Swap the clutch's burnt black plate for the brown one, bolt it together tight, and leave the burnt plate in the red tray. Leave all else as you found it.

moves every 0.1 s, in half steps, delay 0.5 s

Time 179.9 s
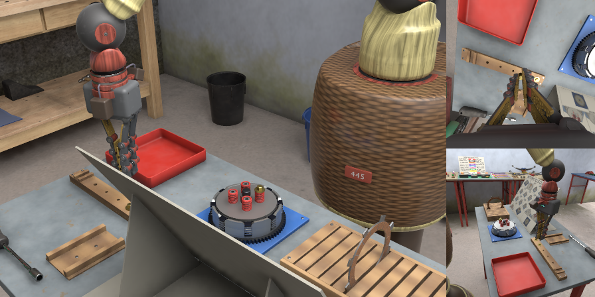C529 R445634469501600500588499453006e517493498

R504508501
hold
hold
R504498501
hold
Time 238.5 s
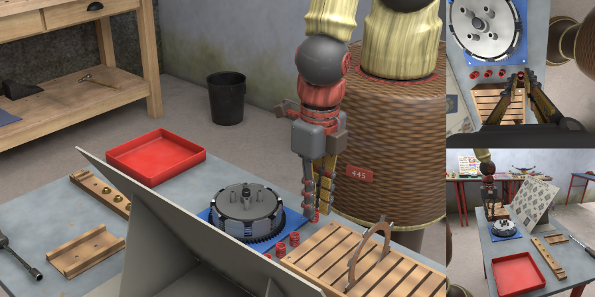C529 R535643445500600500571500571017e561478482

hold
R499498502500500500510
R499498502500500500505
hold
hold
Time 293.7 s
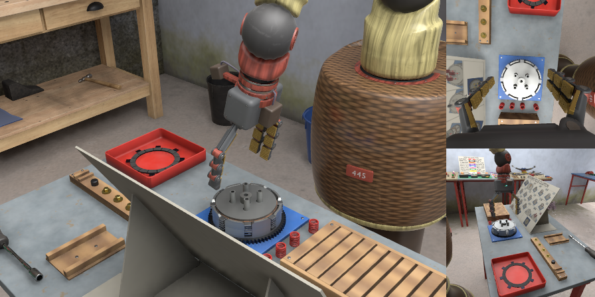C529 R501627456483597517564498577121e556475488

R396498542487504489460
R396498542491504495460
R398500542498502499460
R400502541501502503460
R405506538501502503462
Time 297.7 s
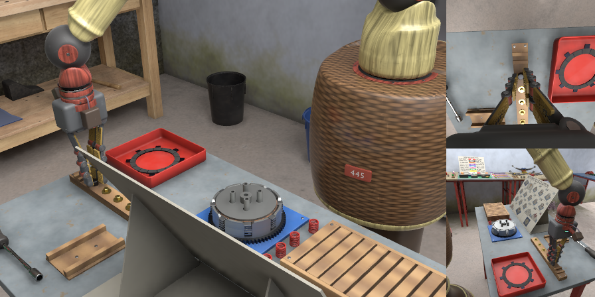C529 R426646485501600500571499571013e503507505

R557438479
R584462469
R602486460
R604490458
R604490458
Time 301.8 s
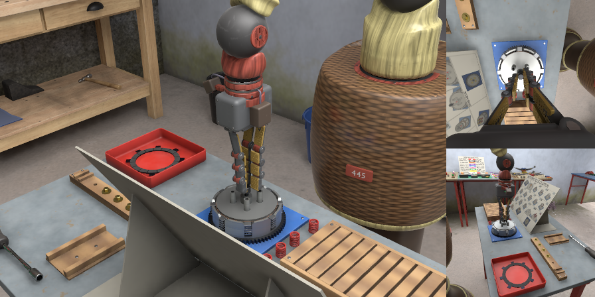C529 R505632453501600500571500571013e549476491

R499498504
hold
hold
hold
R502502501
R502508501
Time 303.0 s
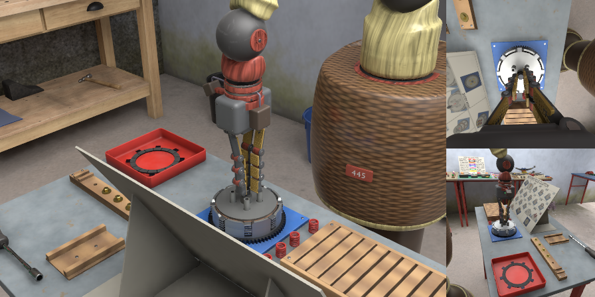C529 R505634453501600500571499571013e548476490

hold
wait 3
R506492502
R509476499
R530470493
R561478486
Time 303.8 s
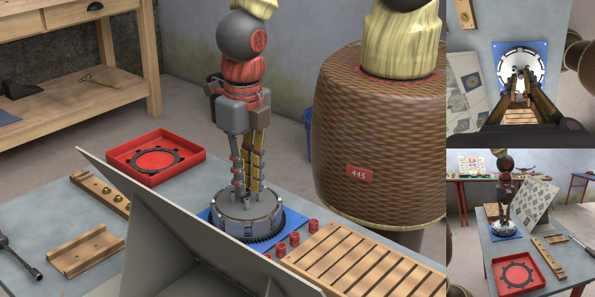C529 R505633453500600500571500571020e548476490

R588494482
R600498476
R599504475
R593516478
R570536485
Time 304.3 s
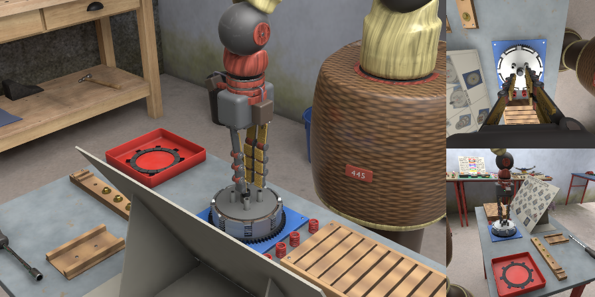C529 R507630452500600500571500571024e551474492

R535558495
R507562498
R497548501
R499524504
R503506505
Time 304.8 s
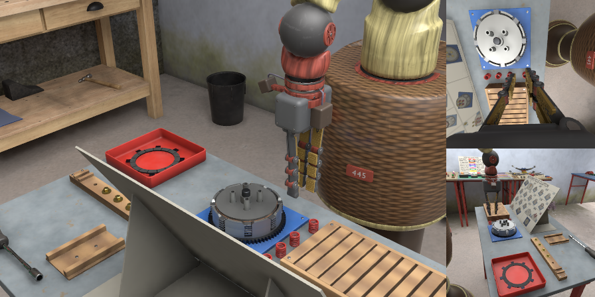C529 R531631446500600500571500571024e563472489

hold
R499496502499500502500
hold
hold
hold
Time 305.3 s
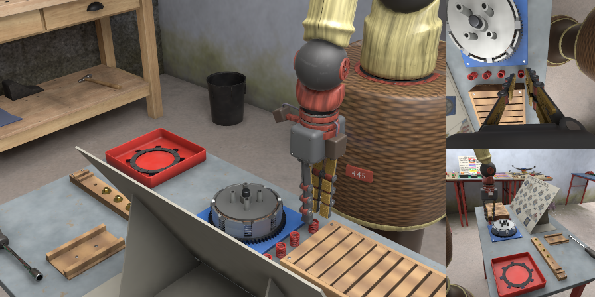C529 R535644445501600501571499571024e559479481

hold
hold
hold
hold
R499506504
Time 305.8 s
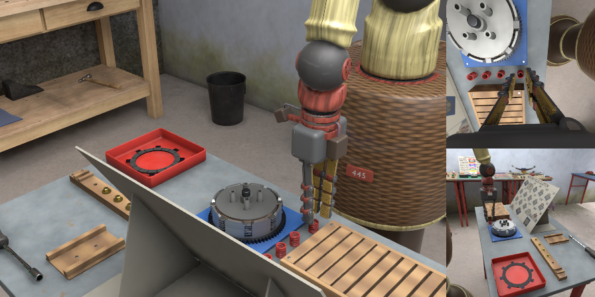C529 R536644445500600500571500571024e560479480

R499514504
R499516502
R499514502
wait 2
R499496502
hold
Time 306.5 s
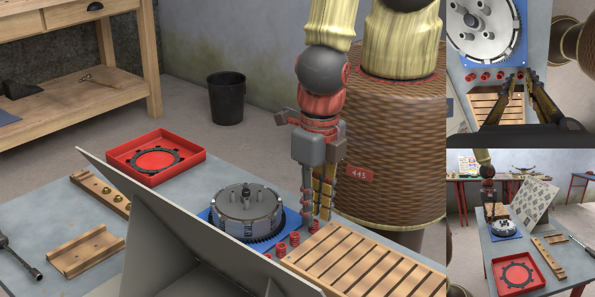C529 R536646446500600500571500571024e559480479

R499498502500500500488
hold
hold
hold
hold
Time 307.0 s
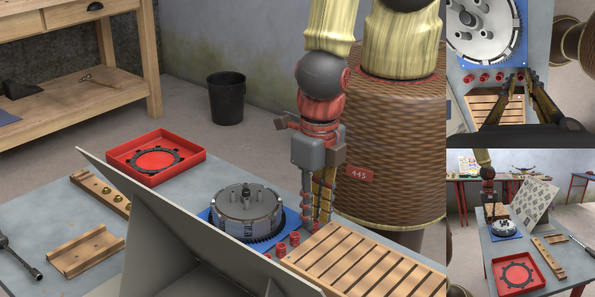C529 R535648446500600500571500571024e558482478

hold
R499494502
R499476502
R499452502
R499424502
R496406505
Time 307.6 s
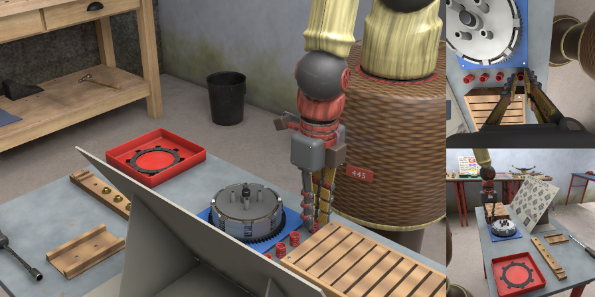C529 R535648446500600500571500571017e558482478

R479406514
R455422523
R426456535
R404484542
R398498547
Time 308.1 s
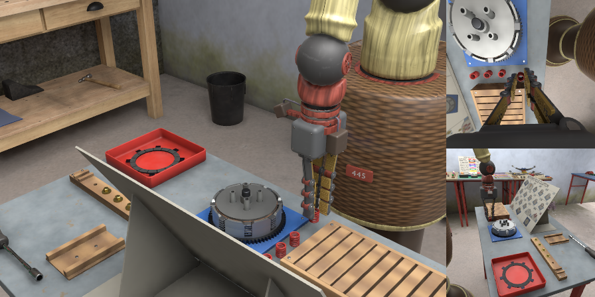C529 R535639445499600500571501571017e562476484

R403500546
R424504538
R449510527
R474518515
R492524506500500500500
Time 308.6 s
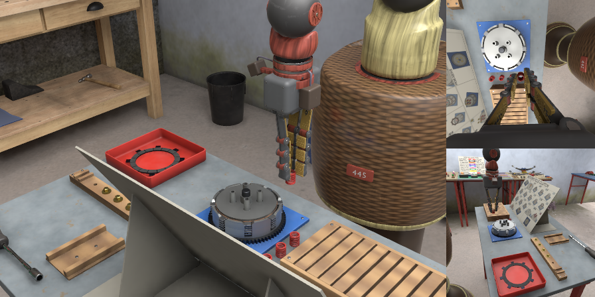C529 R522624452500600500571500571017e562468495

R502522501
R502512501
hold
R501500503
R503498503
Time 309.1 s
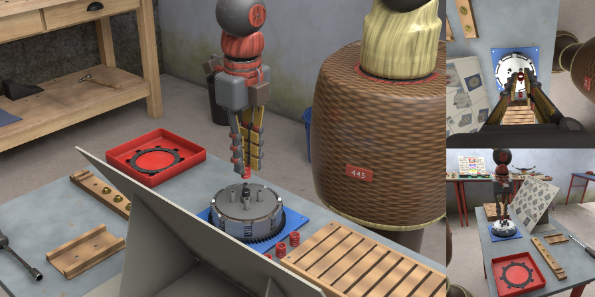C529 R504626460500600500571500571017e552471497

R503498503
R501496503
R497498503
R496498501
R499498497
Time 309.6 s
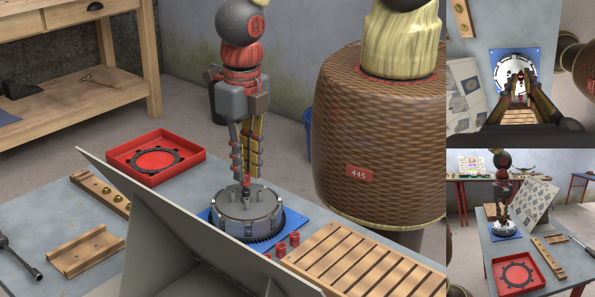C529 R504630460500600500571500571017e550473495

hold
R503496497
R504496499
R506498502
R503498503
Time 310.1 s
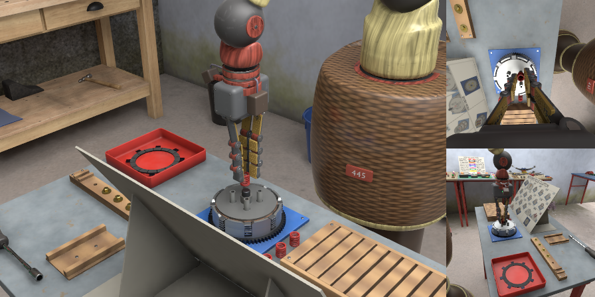C529 R504630460501600500571500571017e550473495

R501500504
hold
hold
hold
hold
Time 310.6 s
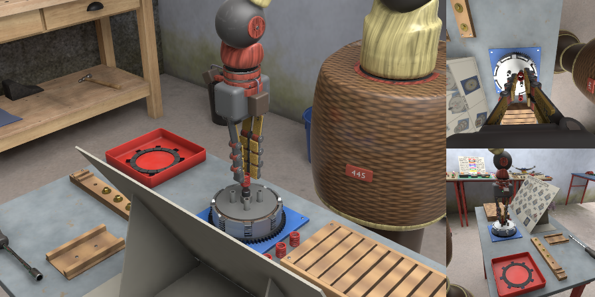C529 R505630459500600500571500571017e550473495

hold
R502498501
R503498499
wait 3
R501506503
R501516503
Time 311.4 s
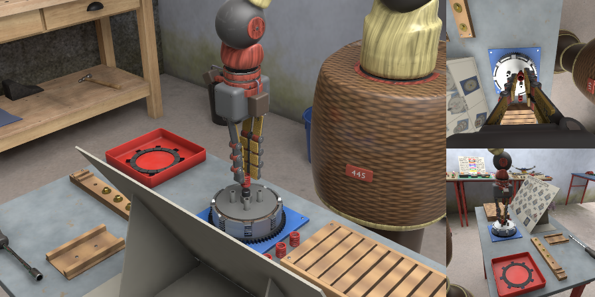C529 R505631459500600500571500571017e550474495

R501520503
R502516501
R502510501
hold
R501496503
hold
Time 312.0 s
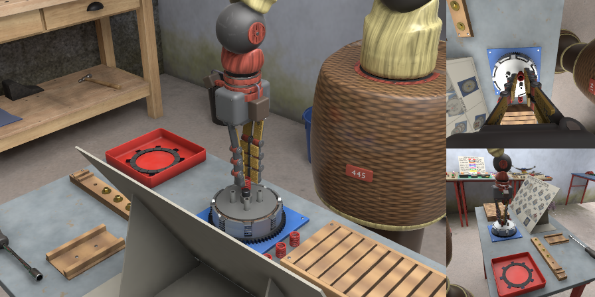C529 R505633459501600500571500571017e549475494

R501496503500500500510
R502498501500500500507
hold
hold
hold
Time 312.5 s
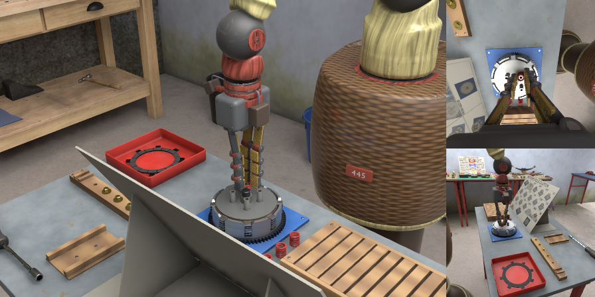C529 R505635459500600500571500571017e547476493

hold
R501494503
R502478501
R509464492
R529466469
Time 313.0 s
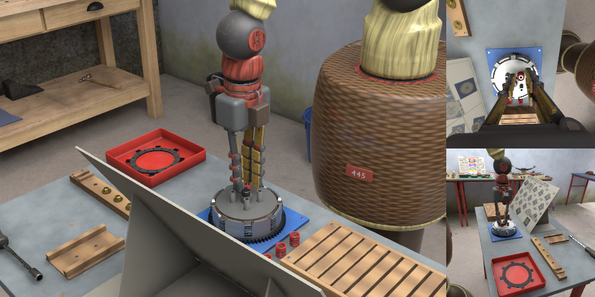C529 R505635459500600500571500571024e547476493

R552482445
R566494427
R572500422500500500500
R570510426
R563524436
R540546461
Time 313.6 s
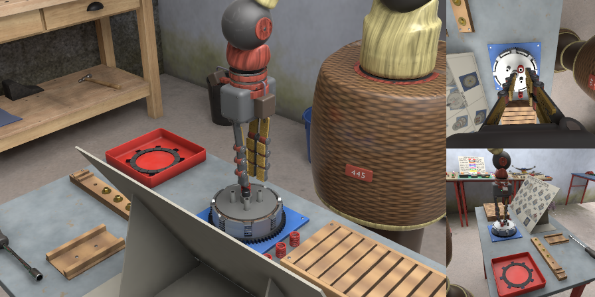C529 R508630455500600500571500571024e551473494

R515562486
R499558502
R498538506
R501516503
R501502503
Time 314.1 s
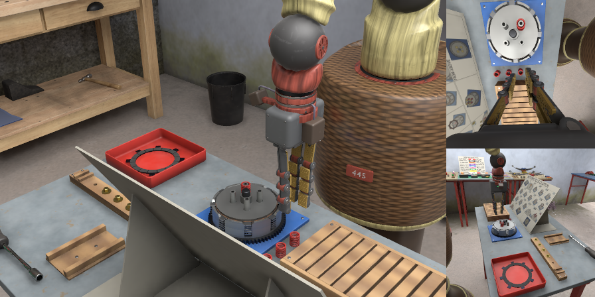C529 R525633437500600501571500571024e559475483

hold
hold
hold
hold
hold
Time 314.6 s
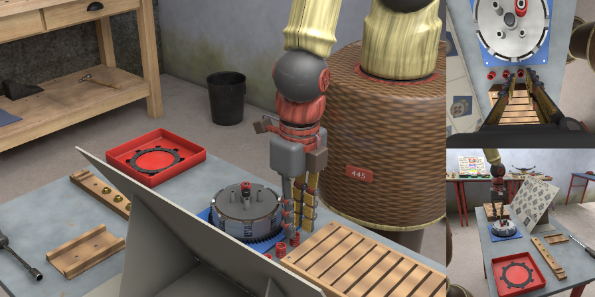C529 R526644436500600500571500571024e555482476

R497498503
hold
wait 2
R501504503
R501512503
R501516503
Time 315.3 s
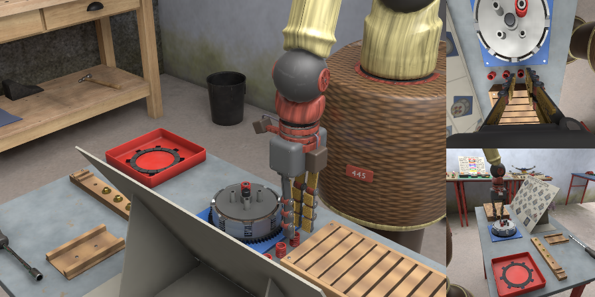C529 R526644436500600500571500571024e555482476

R499512502
R499506502
hold
hold
hold
hold
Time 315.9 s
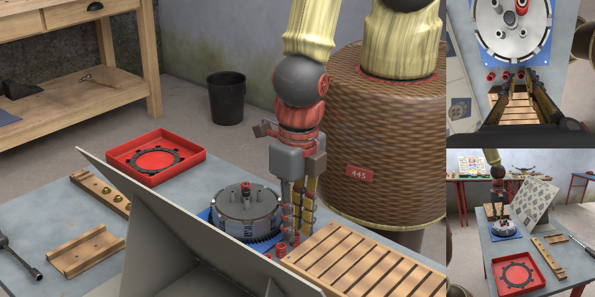C529 R526647436500600500571500571024e554484475

R501498503500500500488
hold
hold
hold
hold
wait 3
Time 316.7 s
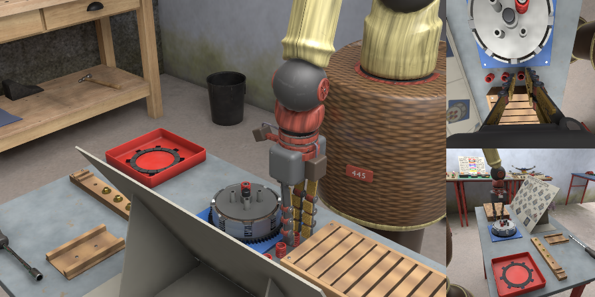C529 R526648436500600500571500571024e553485474

R499494502
R499480502
R499460502
R499438504
R499422504
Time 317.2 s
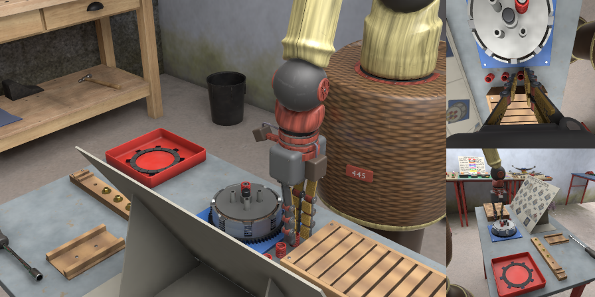C529 R526648436500600500571500571017e553485474

R496410507
R488412517
R466438539
R448470561
R440492567
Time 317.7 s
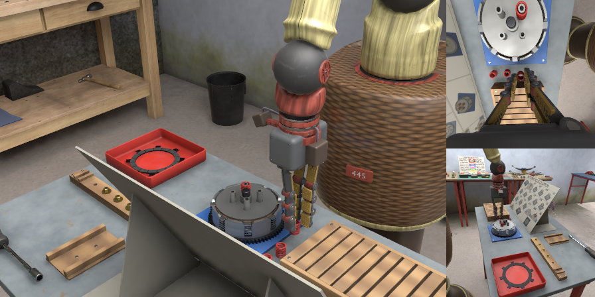C529 R526639436500600500571500571017e556480478

R446498562
R464506547
R477514530
R491520514
R498522506
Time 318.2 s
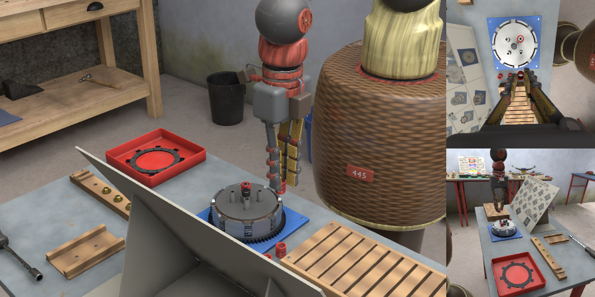C529 R518624445501600499571500571017e560470491

R501518503
R502510501
R502502501
hold
R501498503
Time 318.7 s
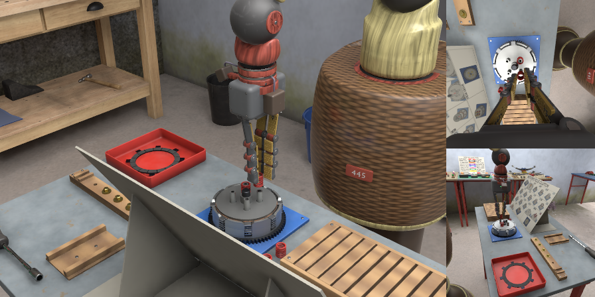C529 R511627453501600500571499571017e555472494

R503498505
R501498504
R499500504
R497500501
R496500499
R499498497
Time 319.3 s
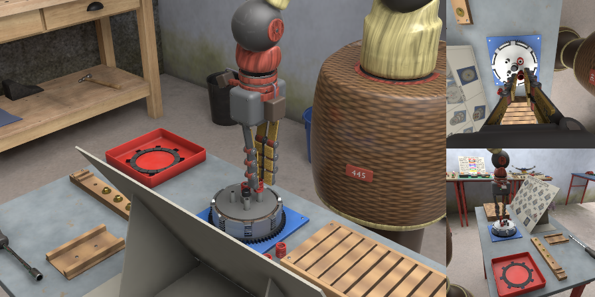C529 R511630453500600500571500571017e553473492

R503498497
hold
R506500502
R503500503
R501502504
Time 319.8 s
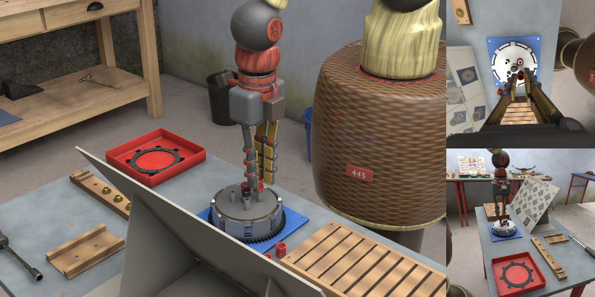C529 R510630453500600500571500571017e553473492

hold
hold
hold
R503500505
hold
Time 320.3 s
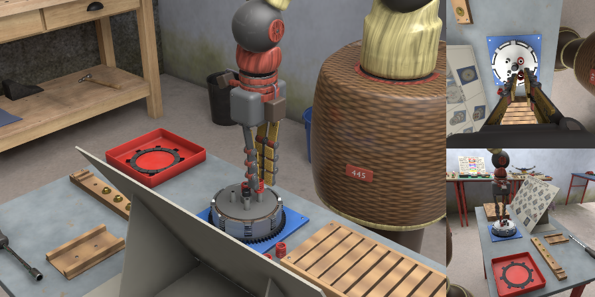C529 R511630453500600500571500571017e553473492

R503500505
R501498504
R498496506
R497496503
R496496501
R496496499
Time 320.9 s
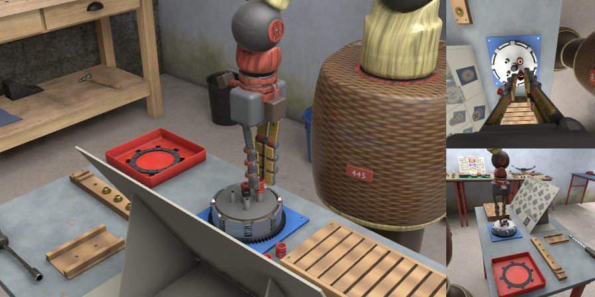C529 R511630453500600500571500571017e553473492

R497496497
R501498498
R503498499
R504498501
R505496504
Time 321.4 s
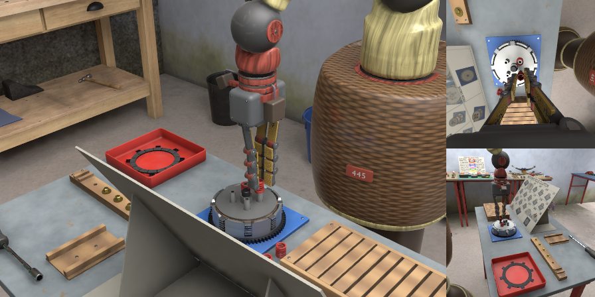C529 R511630453501600500571500571017e553473492

R503496505
R499498504
hold
hold
hold
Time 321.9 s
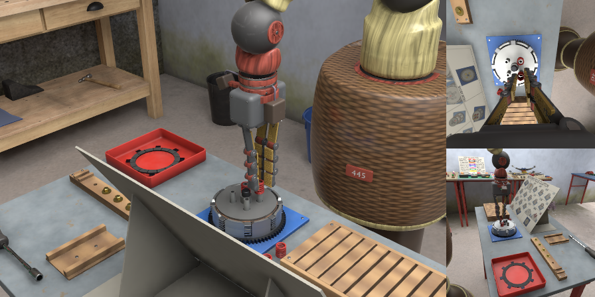C529 R511630453500600500571500571017e553473492

hold
hold
hold
hold
R501496503
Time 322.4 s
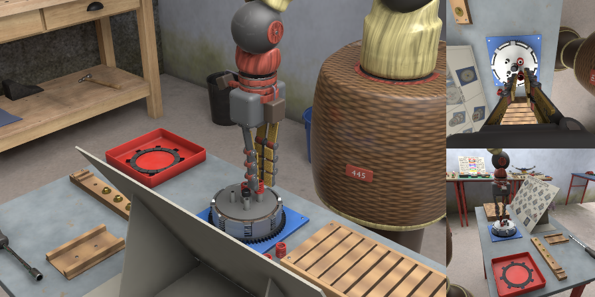C529 R511631453500600500571500571017e553473492

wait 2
R502498501
hold
R501506503
R501516503
R501520503
R501518503
hold
R501502503
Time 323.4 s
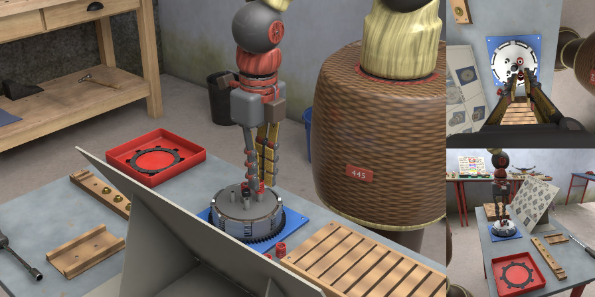C529 R511631453500600500571500571017e553473492

hold
hold
R501498503500500500510
R501498503500500500507
hold
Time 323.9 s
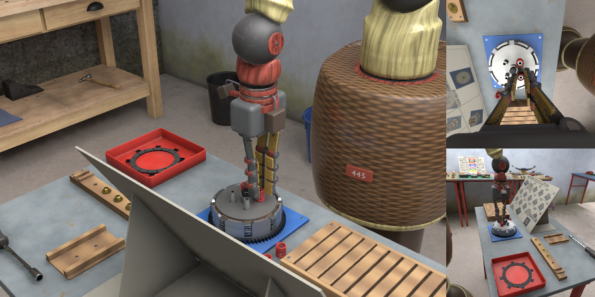C529 R511635453500600500571500571017e551476490

hold
hold
hold
R499492502
R499486502
R500478500500524500500
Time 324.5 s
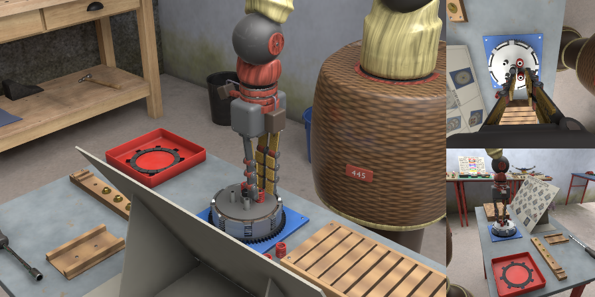C529 R511635453500600500571500571026e551476490

R503474497500566500500
R504474489499596502500
R507482477500608500500
R512490464500610500500
R514496456502610501500
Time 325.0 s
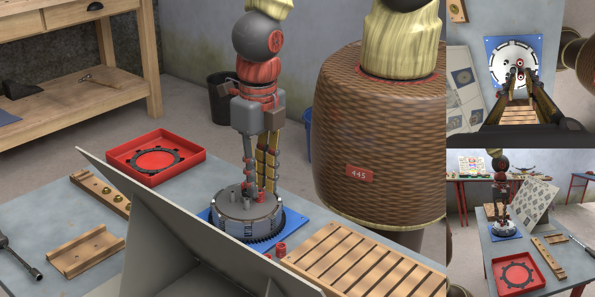C529 R511634453500600500572500570024e551475490

R517496453502608501500
R517496453500610500500
R517496453498610499500
R519498454498610499500
R517504455499610502500
